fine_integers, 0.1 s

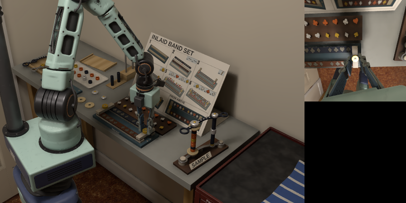R 370 16 61, 1 1 -100, 44 -90 0, 24. Base. Camera -340 -1125 1093, 45 69 -56, 84 -54 0
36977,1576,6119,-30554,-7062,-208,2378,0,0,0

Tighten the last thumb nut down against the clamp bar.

36919,1497,6219,-31329,267,-128,1455,0,8,0
